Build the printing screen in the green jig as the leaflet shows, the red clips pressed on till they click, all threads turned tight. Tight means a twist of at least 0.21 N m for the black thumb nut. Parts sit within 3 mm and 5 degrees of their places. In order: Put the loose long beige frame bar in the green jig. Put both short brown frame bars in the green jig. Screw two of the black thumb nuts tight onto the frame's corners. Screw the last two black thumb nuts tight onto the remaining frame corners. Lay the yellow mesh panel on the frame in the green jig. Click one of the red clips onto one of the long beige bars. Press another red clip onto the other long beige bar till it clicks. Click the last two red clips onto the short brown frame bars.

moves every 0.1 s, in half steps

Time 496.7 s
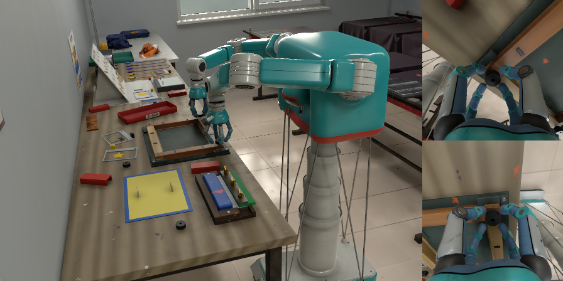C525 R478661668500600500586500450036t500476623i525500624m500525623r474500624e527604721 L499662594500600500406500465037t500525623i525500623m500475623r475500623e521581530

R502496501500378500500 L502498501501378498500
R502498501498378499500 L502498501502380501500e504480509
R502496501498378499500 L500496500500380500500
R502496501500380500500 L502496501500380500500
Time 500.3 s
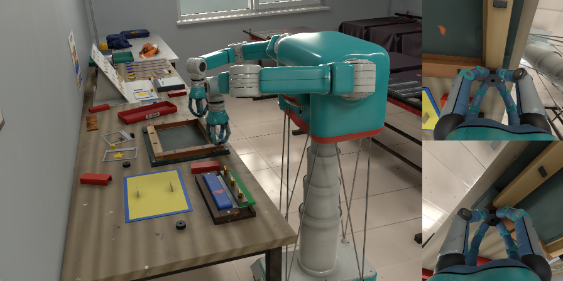C525 R478661668500600500401500487022t500482623i517500622m500517623r482500623e528608721 L499662594500600500554500584020t500517623i516500623m500483623r483500623e521587528

R500498500500622500500 L504498500498622499500
R500496500499622502500 L504498500498622499500
R500498500499622502500 L503498499500620500500
R500498500500620500500 L504498498500620500500
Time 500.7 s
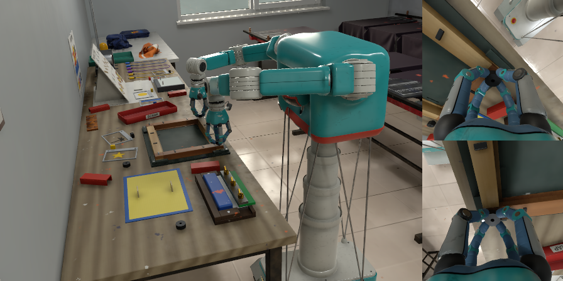C525 R478661668500600500429500570022t500482623i517500622m500518623r482500623e529611721 L499662594500600500599500510020t500517623i516500623m500483623r483500623e521589527

R500498500500620500500 L504500498498620499500
R500498500500622500500e501508498 L503500499498622499500
R502498501500622500500 L503498499498622499500
R500498500500622500500 L503500499500622500500
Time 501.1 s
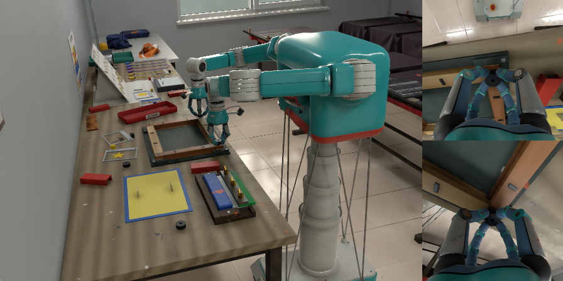C525 R478661668500600500499500600022t500483623i517500622m500518623r482500623e529613720 L499662594500600500577500437020t500517623i516500623m500483623r483500623e521590527

R500498500500612500500 L503500499500612500500
R502498501500572500500 L503498499498572499500
L503500499498528499500
hold
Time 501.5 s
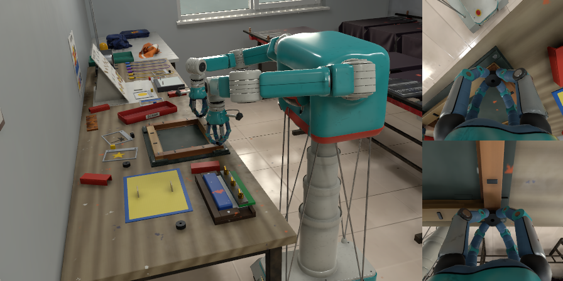C525 R478661668500600500551500586022t500483623i517500622m500518623r482500623e529615720 L499662594500600500533500406020t500517623i516500623m500483623r483500623e521591527

hold
R500498500502496501500t500508497i489500495m500488495r511500495 L503498499500496500500t500492496i488500494m500513494r512500494
R500498500502490501500t500499500i499500500m500499500r501500500 L503498499500490500500t500501500i499500500m500501500r501500500
R502498501500476500500t500498500i501500500m500501500r499500500 L501500498500474500500t500502500i501500500m500499500r499500500
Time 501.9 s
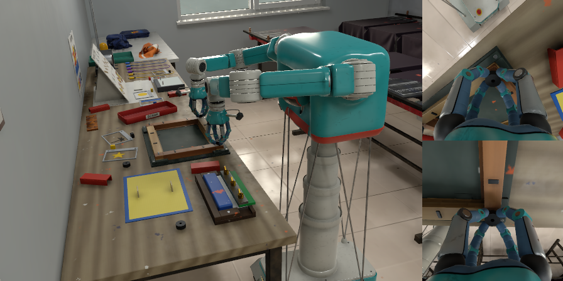C525 R478661668500600500548500588023t500482623i518500623m500518623r481500623e529615720 L500662594500600500536500407022t500518623i517500623m500483624r481500623e521591527

R502498501500456500500t500497500i503500500m500502500r498500500 L501500498500454500500t500502500i503500500m500498500r498500500
R500498500500424500500t500497500i503500500m500503500r497500500 L501500498500422500500t500503500i504500500m500497500r497500500
R501496498500396500500t500496500i505500500m500506500r495500500 L501498498500394500500t500506500i507500500m500493500r494500500
R503496499500382500500t500496500 L500496500500380500500t500505500m500493499
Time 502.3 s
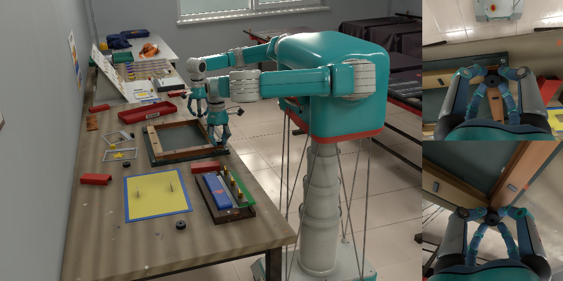C525 R478661668500600500497500600030t500478623i521500623m500521623r478500623e529613720 L500662594501600500579499438030t500522623i521500623m500478624r478500624e521590527

R503496499500378500500i504500500 L502496501500378500500
R502496501500378500500 L502496501502378501500m500498499e500488500
R502498501500380500500 L502496501502380501500
R502498501500378500500 L502496501500378500500m500501500
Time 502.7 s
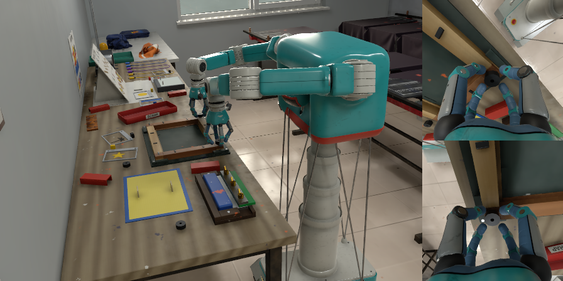C525 R478661668500600500420500560036t500475623i525500623m500525623r475500623e528611721 L499662594501600500597499524037t500525623i525500623m500474623r474500624e521589527

R502496501500378500500 L502496501500380500500
R500496500500378500500 L502496501500380500500
R501496498500378500500 L501496498500378500500
R503498499500380500500 L501498498500378500500
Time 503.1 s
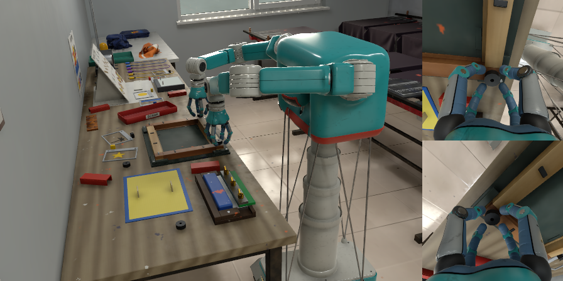C525 R478661668500600500407500464036t500475623i525500623m500525623r475500623e528608721 L499662594501600500532500595036t500525623i525500623m500475623r474500624e521587528

R502498501500378500500 L502498501499378502500
R502496501500378500500 L502496501499380502500
R502496501502380501500e497484501 L502496501500380500500e501486505
R501496498502380501500 L503496499502378501500
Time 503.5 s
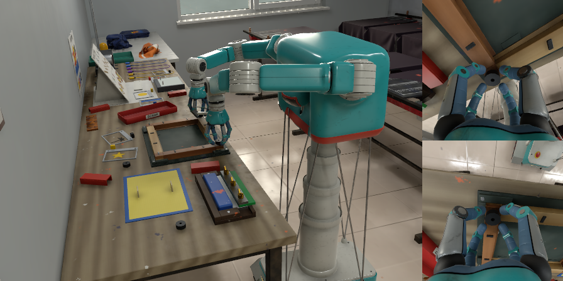C525 R478661668500600500470500405036t500475623i525500623m500525623r475500623e528606722 L499662594501600500446501584036t500525623i525500623m500475623r474500624e521585529

R503496499500378500500 L502496501502378501500
R502498501500378500500 L502498501500380500500
R500498500500378500500 L500498500500380500500
R500498500500378500500 L502496501500378500500
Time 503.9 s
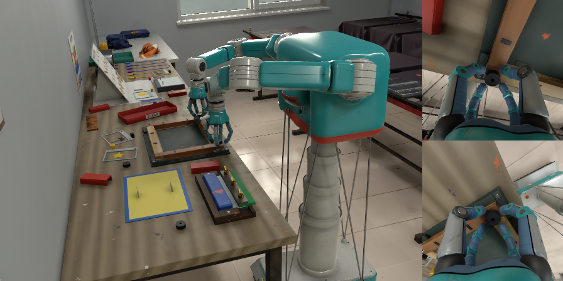C525 R478661668500600500547500412036t500475623i525500623m500525623r475500623e527604722 L500662594501600500402501521036t500525623i525500623m500475623r474500624e521583529

R502496501500380500500 L503496499500378500500
R502496501502380501500 L502498501500378500500e503482511
R503496499502380501500 L502496501500380500500
R503496499500378500500 L500496500500380500500
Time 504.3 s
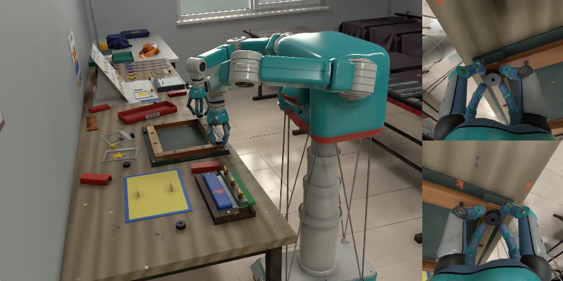C525 R478661668500600500598500481036t500475623i525500623m500525623r475500623e527603722 L500662594501600500423500436036t500525623i525500623m500475623r474500624e522579531

R502498501500378500500 L501496498500380500500
R502498501500380500500 L502496501500380500500
R502496501500386500500 L502498501500386500500
R500496500500428500500 L502498501500428500500
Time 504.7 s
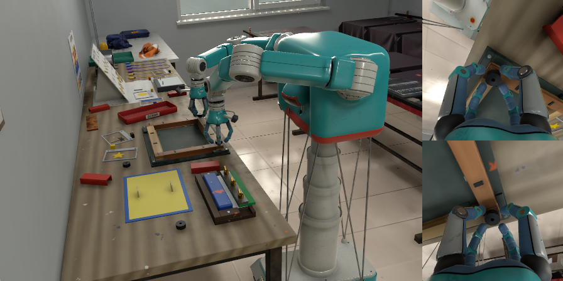C525 R478661668500600500573500569036t500475623i525500623m500525623r475500623e527601722 L500662594501600500506500400036t500525623i525500623m500475623r474500624e522576533

R501498498500474500500 L501498498500474500500
R503498499
L502496501
hold
hold
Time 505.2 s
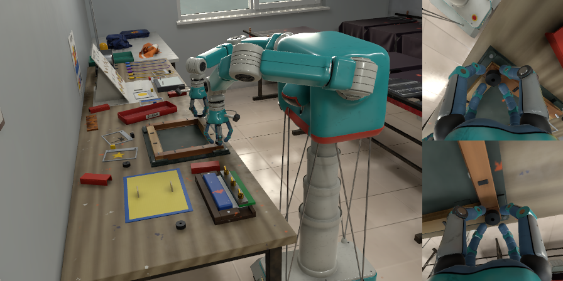C525 R478661668500600500569500572036t500475623i525500623m500525623r475500623e527601722 L500662594501600500511500401036t500525623i525500623m500475623r474500624e522575533

R500496500t500505500i496500500m500494500r505500500 L502498501499500502500t500495500i495500500m500504500r506500499
R500496500500502500500 L502498501501502503500
Rt500505500i496500500r505500500 Lt500495500i495500500m500505500r506500500
R500498500t500505500i496500500m500494500r505500500 Lt500495500i495500500m500505500r505500500
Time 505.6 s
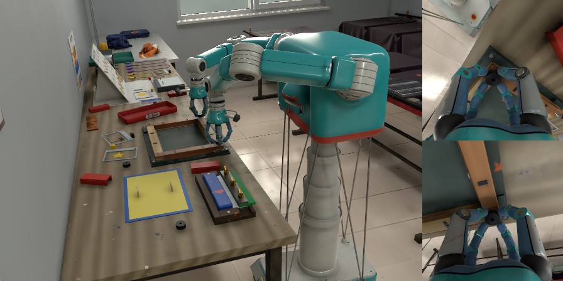C525 R478661668500600500570500572027t500480623i522500623m500520624r479500623e527601722 L500662594500600500510500401029t500521623i521500623m500478623r479500623e522575533

R500498500500502500500t500505500i496500500m500494500r505500500 L502496501500502500500t500501500i495500500m500505500r505500500
R500498500500506500500t500505500i496500500m500499499r501500500 L502496501500506500500t500501500i495500500m500505500r500500499
R500498500500522500500t500499500i495500500 L502498501500522500500t500498499i499500499m500501500r502500499
R500498500500544500500i495500500 L500498500500544500500t500491497i490500495m500508496r511500495
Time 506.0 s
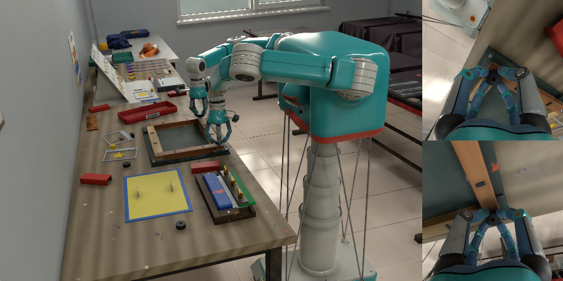C525 R478661668500600500575500566024t500483624i518500623m500520624r480500624e527602722 L500662594500600500503500400026t500521624i518500624m500482624r479500623e522575533

R502498501500578500500t500505498i495500498m500490497r508500497 L501498498499578502500t500486494i484500491m500515492r518500492
R503498499500604500500t500512495i487500493m500482493r517500493 L500498500497604501500i483500492m500515492r518500492
R503498499499616502500t500516493i482500489m500477489r523500489 L502498501497616501500
R501498498499620502500i481500489m500477488r521500489e500500500 L502498501500620500500i485500492
